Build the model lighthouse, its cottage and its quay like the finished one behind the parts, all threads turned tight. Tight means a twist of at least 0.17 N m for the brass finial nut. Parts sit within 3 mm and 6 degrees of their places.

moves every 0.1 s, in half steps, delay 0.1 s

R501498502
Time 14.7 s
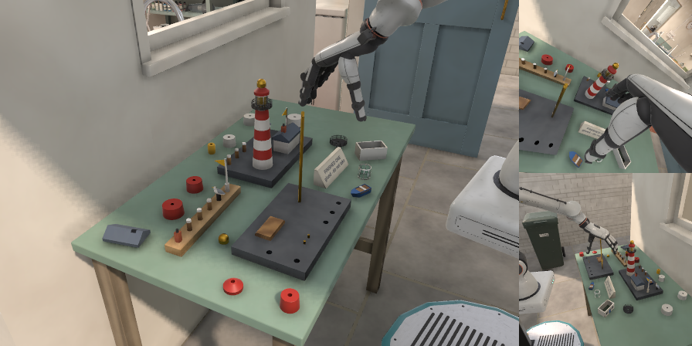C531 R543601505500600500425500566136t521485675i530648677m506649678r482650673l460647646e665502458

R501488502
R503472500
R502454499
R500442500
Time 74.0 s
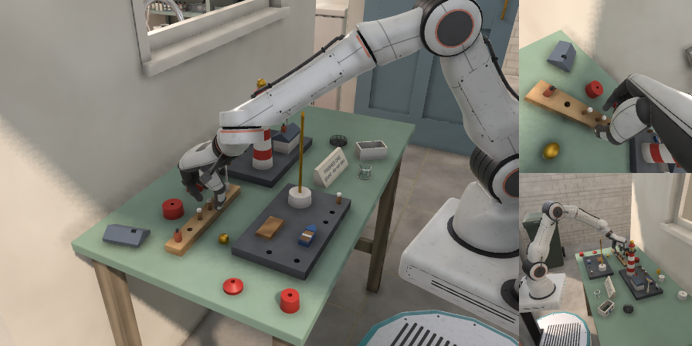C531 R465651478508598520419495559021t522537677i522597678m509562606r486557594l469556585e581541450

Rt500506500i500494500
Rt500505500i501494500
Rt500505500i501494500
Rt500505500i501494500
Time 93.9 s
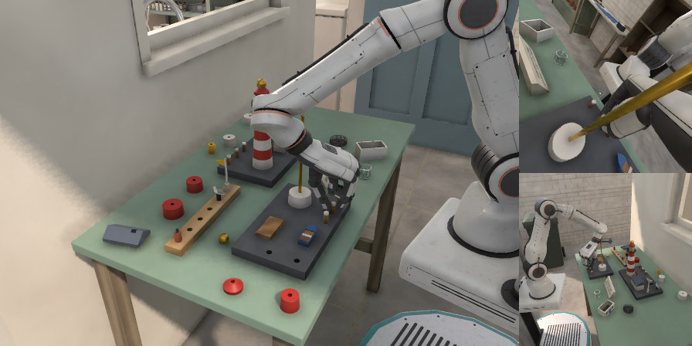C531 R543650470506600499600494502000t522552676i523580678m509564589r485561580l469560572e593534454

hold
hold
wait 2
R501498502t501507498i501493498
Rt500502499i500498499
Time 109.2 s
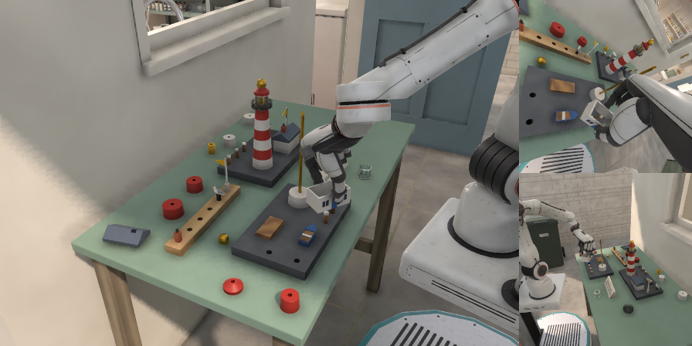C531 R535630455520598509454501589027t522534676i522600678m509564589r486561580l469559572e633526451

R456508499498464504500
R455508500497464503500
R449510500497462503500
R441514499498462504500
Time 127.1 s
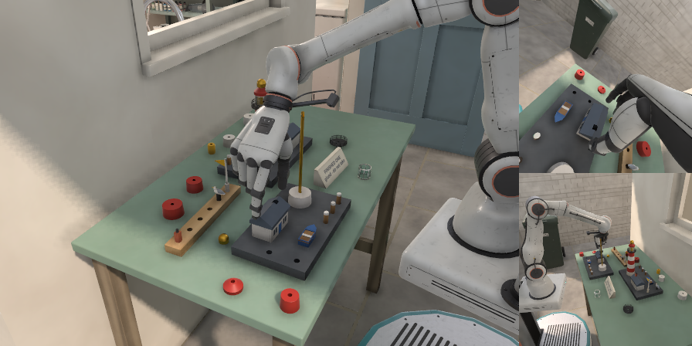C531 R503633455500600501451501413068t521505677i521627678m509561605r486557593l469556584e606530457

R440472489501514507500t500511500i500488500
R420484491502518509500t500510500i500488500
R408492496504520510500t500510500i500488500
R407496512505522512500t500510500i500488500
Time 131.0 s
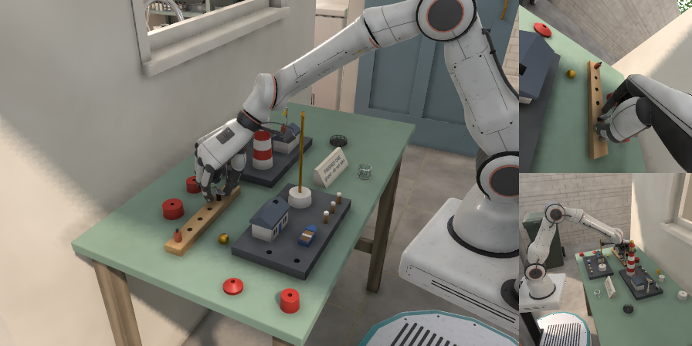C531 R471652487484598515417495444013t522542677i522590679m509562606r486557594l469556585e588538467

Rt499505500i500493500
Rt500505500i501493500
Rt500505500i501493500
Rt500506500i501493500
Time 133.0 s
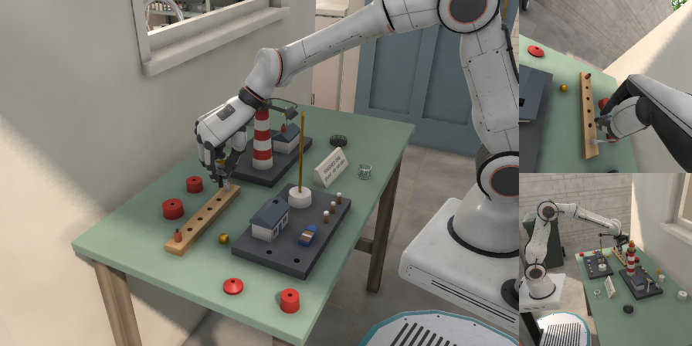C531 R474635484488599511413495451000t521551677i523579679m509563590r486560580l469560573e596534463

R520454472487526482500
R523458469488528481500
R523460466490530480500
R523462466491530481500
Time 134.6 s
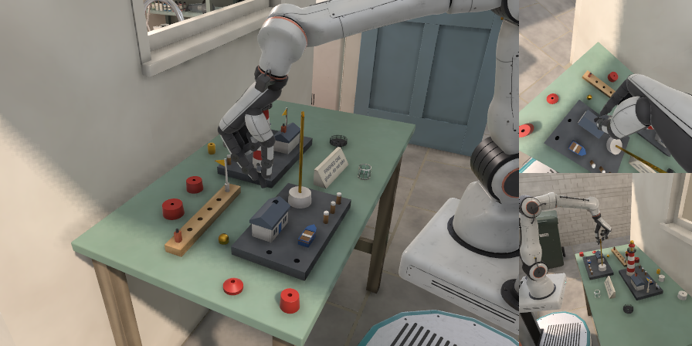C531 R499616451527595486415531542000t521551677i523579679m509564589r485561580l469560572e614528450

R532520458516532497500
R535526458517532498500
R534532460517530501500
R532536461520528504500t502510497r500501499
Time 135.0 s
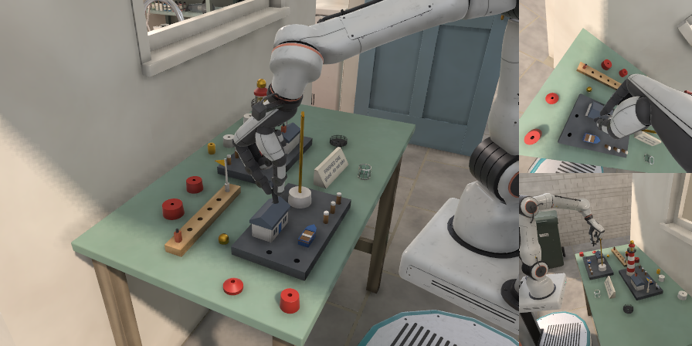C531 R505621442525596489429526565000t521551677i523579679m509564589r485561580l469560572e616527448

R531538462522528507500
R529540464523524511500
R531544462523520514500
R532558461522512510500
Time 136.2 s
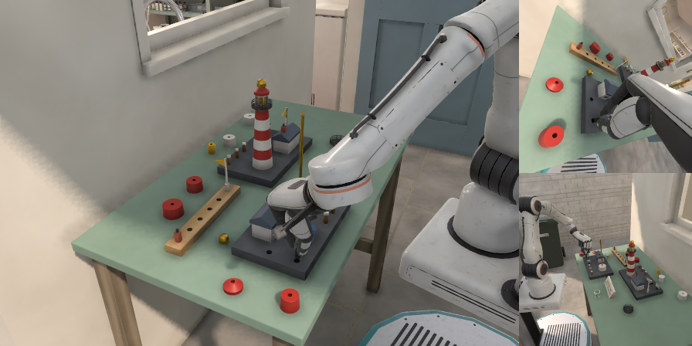C531 R517645427515598515448495585000t521551676i523579679m509564589r486561579l469560572e606531436

hold
hold
R500500503
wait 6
R501500502500502500500
R500506500498506501500
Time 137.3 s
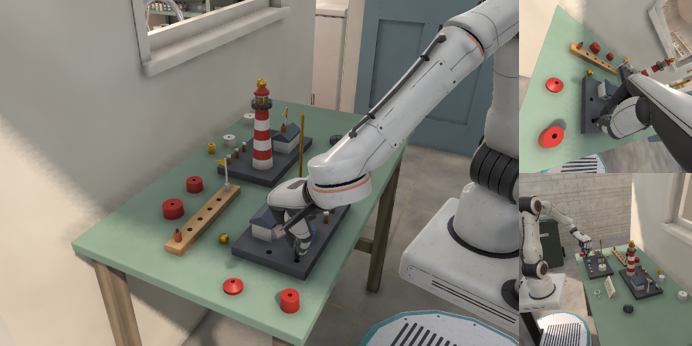C531 R517645427515598515448495585000t521551676i523579679m509564589r486561579l469560572e606531436

R500510500497508500500
R500510500
R501508502
R503510500
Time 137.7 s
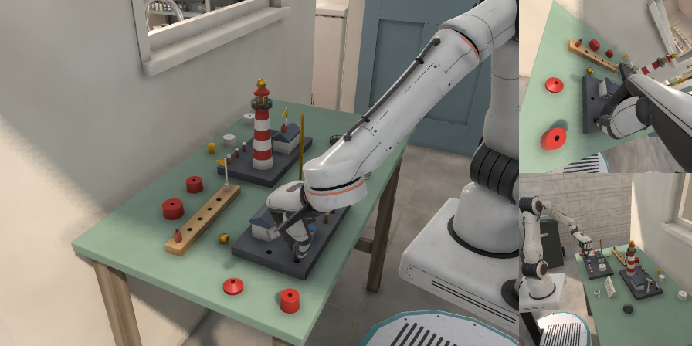C531 R516647427516598513452496587000t521551676i523579679m509564589r486561579l469560572e604531435

R503510500
R501510502
R501510502
R501510502
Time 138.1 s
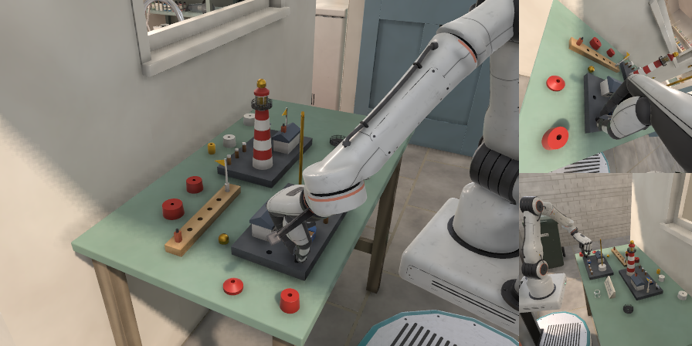C531 R517650427516598513452496587000t521551676i523579679m509564589r486561579l469560572e603532435

R501508502
R501504502
R501498502
hold
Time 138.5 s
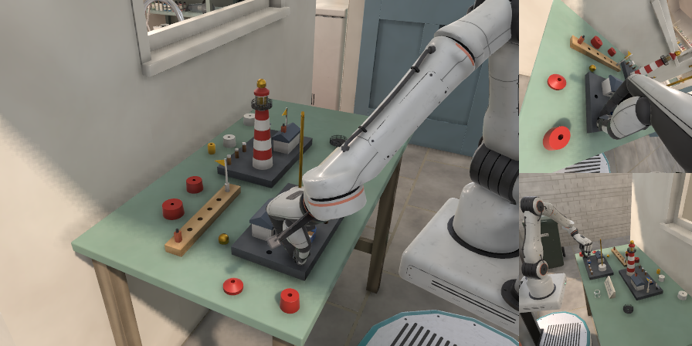C531 R516652427516598513452496587000t521551676i523579679m509564589r486561579l469560572e602532434

hold
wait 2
Rt503509497
hold
Rt501504499i501495498
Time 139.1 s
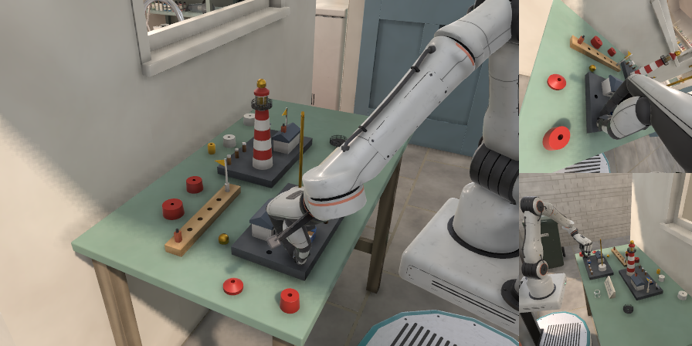C531 R516651427516598513452496587000t522551676i523578679m509564589r486561579l469560572e602532434

Rt499500500i500501500
Rt499499500
R501498502t499499500i499502500
Rt500498500i500502500
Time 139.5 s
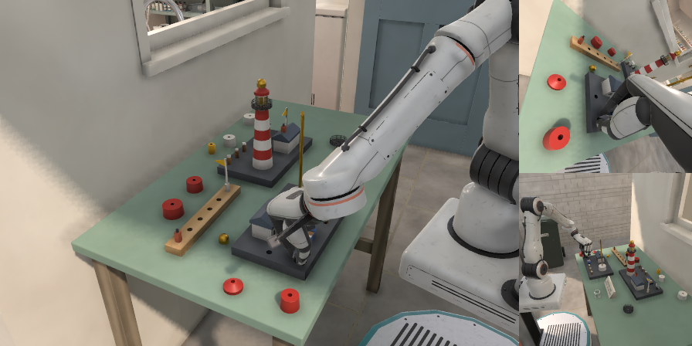C531 R516651427516598513452496587002t521549677i523580679m509564589r486561579l469560572e602532434

Rt500497500i500504500
R503490500t500493500i499509500m500501504r500499502l500500503
R503476500t500495500m500498509r500497509l501497507
R500466500t500498500m500499506r500498506l502495507
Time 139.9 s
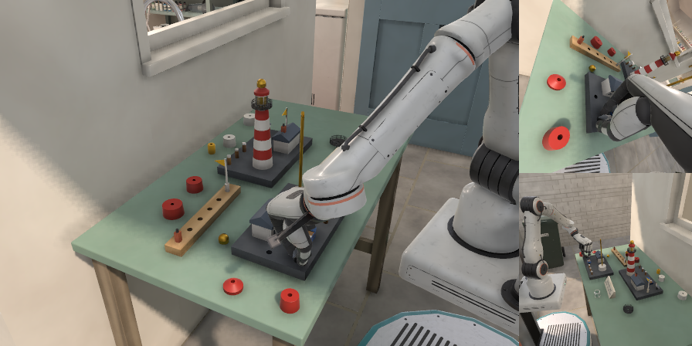C531 R517651427516598513452496587008t521545677i523584679m509564590r486561580l469560573e603532435

R500466500t500501500m500498509r500496506l501497507
R501474502m500499507r500497505l500500504
Rm500499507l500501504
Rr500500503l501500503
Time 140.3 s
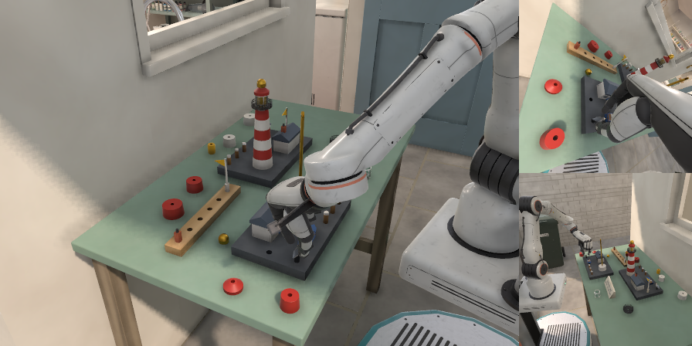C531 R517644427516598513451496587011t521543677i522590679m509562601r486556589l469556582e606531436

Rm500500502r500501502
Rr500501502
R498492501t500497500i499503499r500501502
R493474504498498501500t500491500i499508499
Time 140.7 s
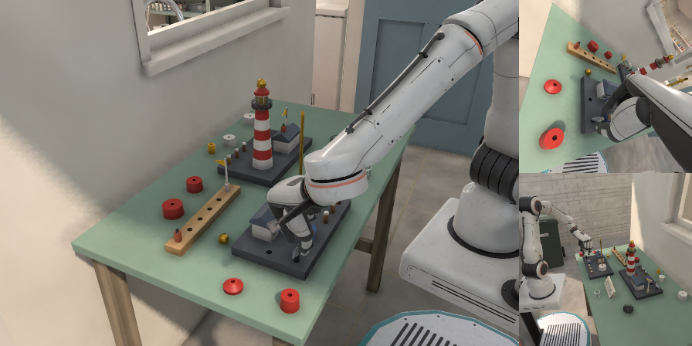C531 R517644427516598513452496587011t521544677i522590679m509561605r486556593l470556585e606531436

R481456509500494503500
R461444513498486504500
R444442518497480505500
R428446524495478507500
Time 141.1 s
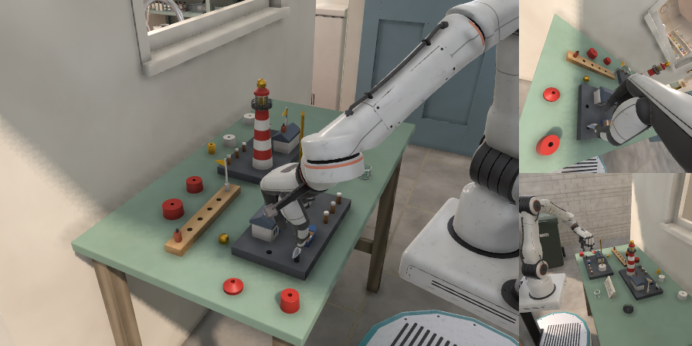C531 R512636429513598513447496585023t521535677i521597678m509562605r486557594l470556585e608530438

R417456527494476508500
R412468530494474508500
R410480531495474510500
R407490531494474511500
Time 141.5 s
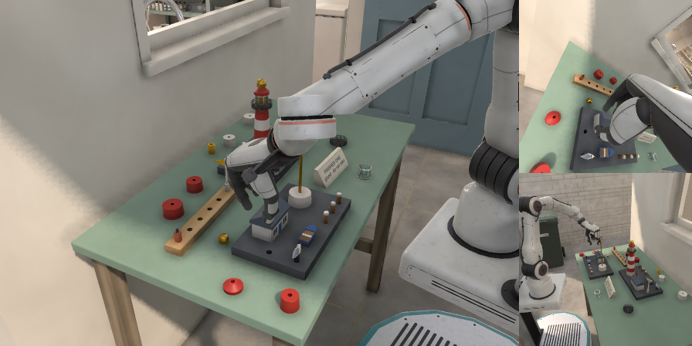C531 R494626434508599511433497574024t521535677i521598678m509562605r486557594l470556585e607530441

R406500529492474509500
R407508531492474509500
R407518531492474509500
R410528531492476509500
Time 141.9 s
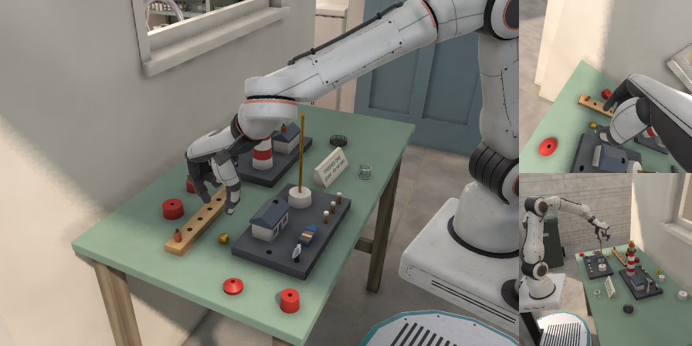C531 R473626440502600507420497560024t521535677i521598678m509562605r486557594l470556585e598532442

R416540529492478509500
R430550524494484508500
R449554518495490507500
R471550509
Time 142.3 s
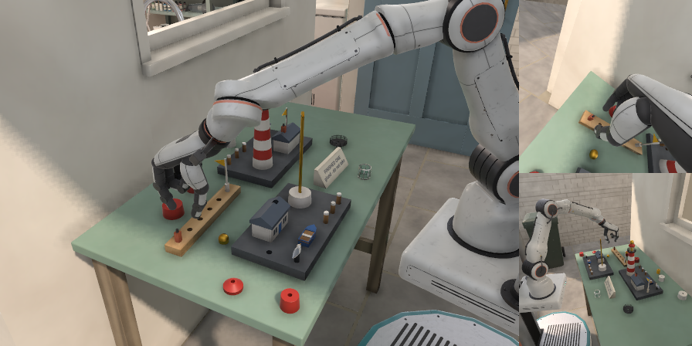C531 R455634446498600502411497546024t521535677i521598678m509562605r486557594l470556585e586538445

R490538504
R500518500
R503506500
hold
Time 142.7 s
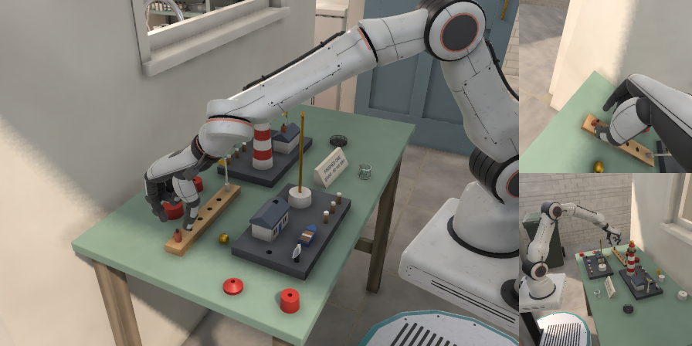C531 R450643447496600501410496544024t521535677i521598678m509562605r486557594l470556585e580541445

hold
hold
hold
R504496499
hold
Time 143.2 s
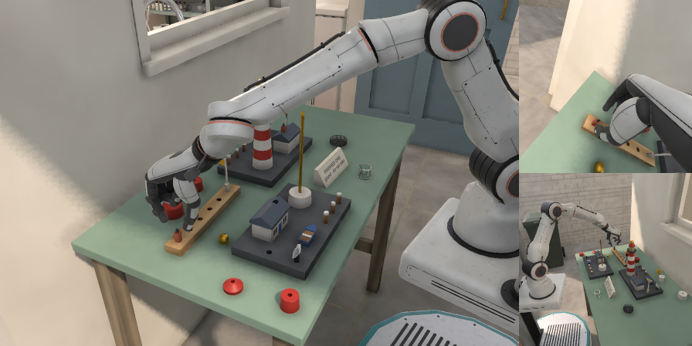C531 R450643447495600501411495544024t521535677i521598678m509562605r486557594l470556585e581541445

hold
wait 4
R503510500500498500500
R503522500
R503530500
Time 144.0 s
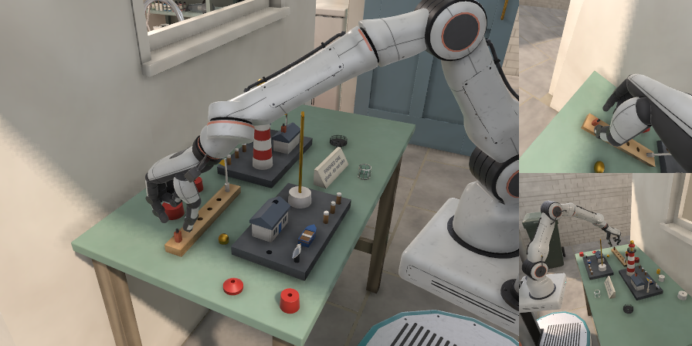C531 R451644447495600501410495544024t521535677i521598678m509562605r486557594l470556585e581541445

R503530500
R503524500
R503512500
hold
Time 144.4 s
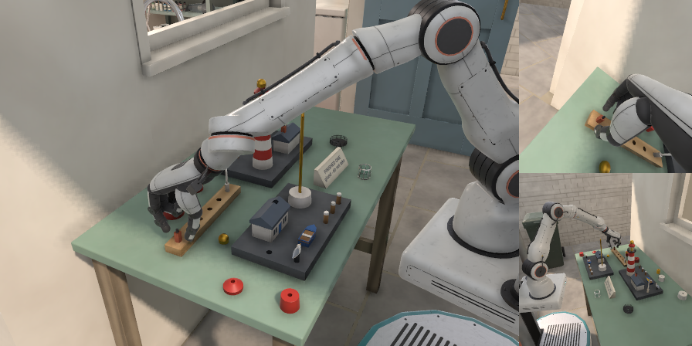C531 R451650447496600501410496544024t521535677i521598678m509562605r486557594l470556585e578543445

hold
hold
Rt500505500i500496500
hold
Rt500505500i500496500
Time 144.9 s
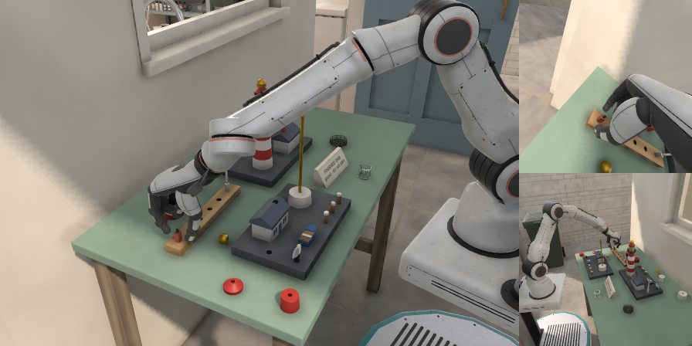C531 R451651447496600501410495544020t521537677i521596678m509562605r486557594l470556585e578543445

Rt500504500i500496500
Rt500504500i500496500
Rt500504500i500496500
Rt500504500i500496500
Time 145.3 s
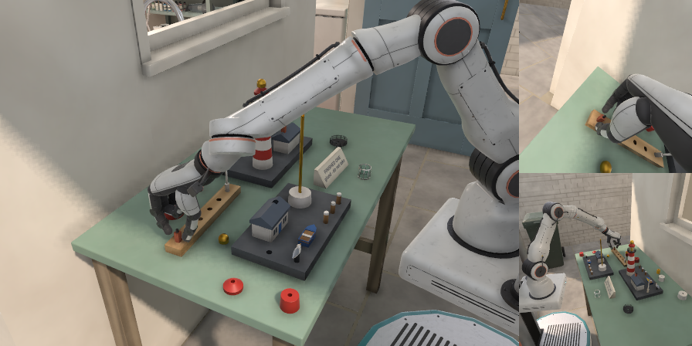C531 R451651447496600501410495544013t521543677i522591678m509561605r486557594l470556585e578543445

Rt500504500i500496500
Rt500504500i500496500
Rt500504500i501495500
Rt500504500i501495500
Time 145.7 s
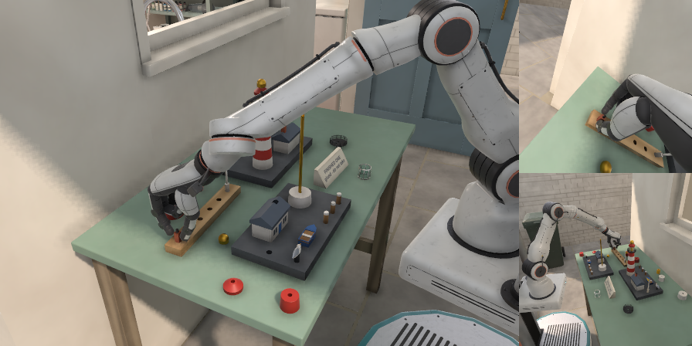C531 R451651447496600501410495544005t522547677i522587678m509561605r486557594l470556585e578543445

Rt500504500i501495500
Rt500504500i500495500
Rt500504500i500495500
Rt500502499i500498499
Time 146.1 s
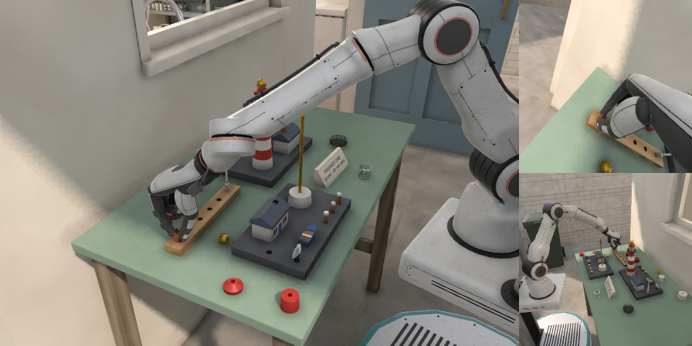C531 R451651447495600501410495544000t522551677i523582679m509561605r486557594l470556585e578543445

Rt500507497i501494497m500500497r500501497l500500497
Rt501512496i502489496m500499495r500500496l501500496
Ri502489496m500500495r500500496
Rm500500495r500500496l501501496
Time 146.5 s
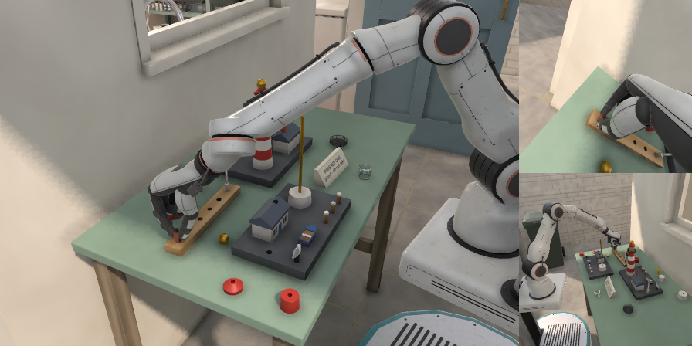C531 R451651447496600501410495544000t521552676i523581678m509561601r486557591l470556582e578543445

Rm500500495r500500496
Rm500500496r500500496l501501497
Rm500500496r500501496l500501497
Rm500500496r500501496l500501497
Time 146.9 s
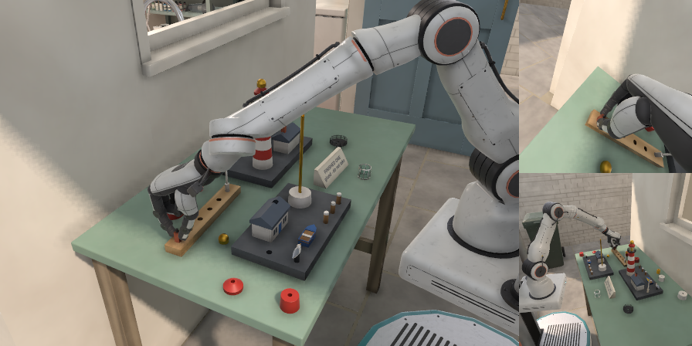C531 R451651447496600501410496544000t521552676i523580678m509562596r486557586l470557578e578543445

R500486500
R500468500m500501496r499501497l500501497
R513446502
R534436508
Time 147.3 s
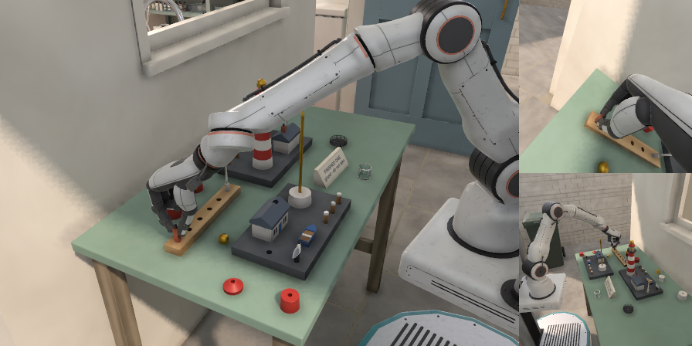C531 R450646447495600501410495544000t521552676i523580678m510562591r486558582l469558574e579542445

R557436514500502500500m500501498r500502498l500501499
R577444518
R588454521500502500500
R592462523r499502499
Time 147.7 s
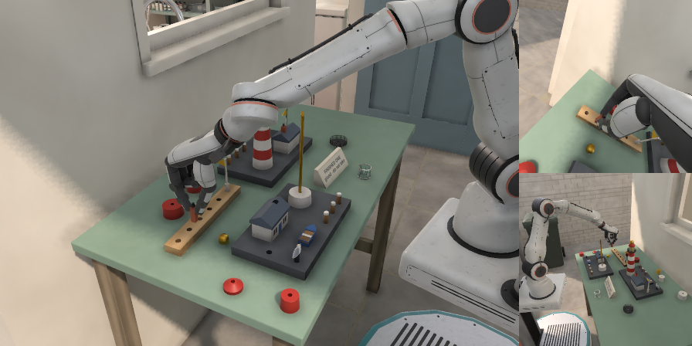C531 R464634450494600501411494545000t521552676i523580678m510564589r486560580l469560573e592534447

R594466522500502497500
R596468522500504497500
R596472522
R596476522499502496500
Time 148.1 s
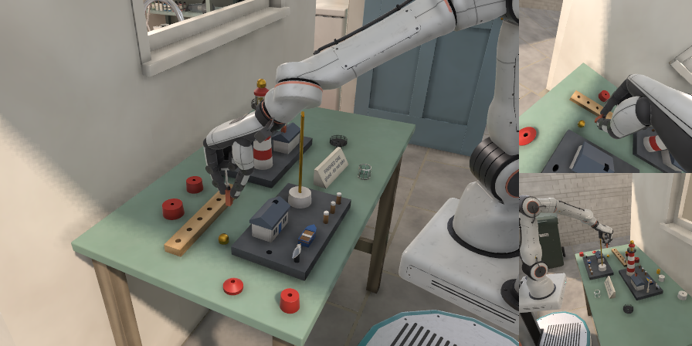C531 R483627455493600501412494546000t521552676i523580678m510564589r485561579l469560572e613528449

R595482523499502496500
R591490521
R571504517500502497500
R543520510
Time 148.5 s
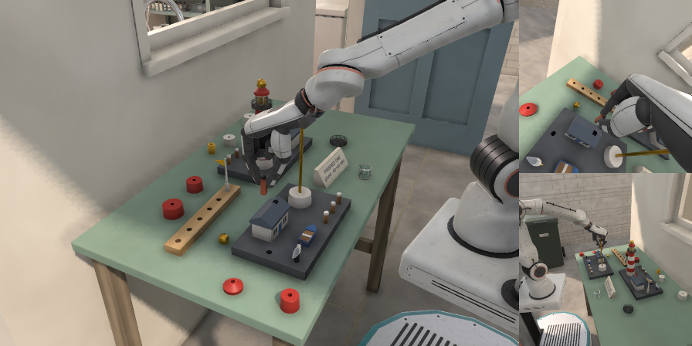C531 R503624459494600501412494547000t521552676i523580677m510564589r485561579l469560572e633526450

R520524504
R507512502
R501502502500500497500
hold
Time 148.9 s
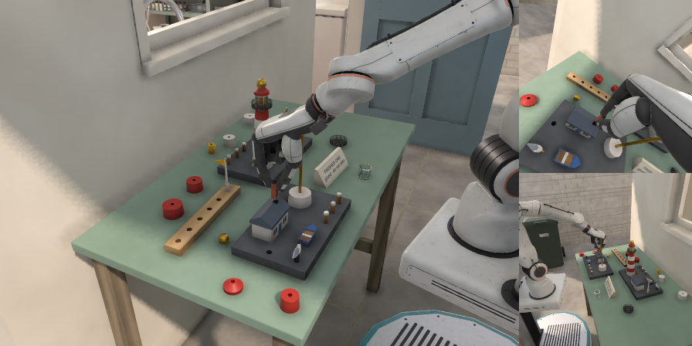C531 R507627460495600501412495548000t521552676i523580677m510564589r485561579l469560572e638527450

hold
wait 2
R503500503
Rt502512496
hold
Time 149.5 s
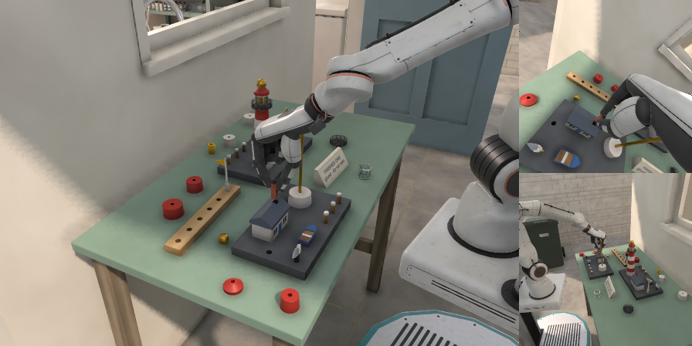C531 R506627460496600501412496548000t521552676i523580677m510564589r485561579l469560572e637527450

hold
hold
hold
hold
R501500502501502502500
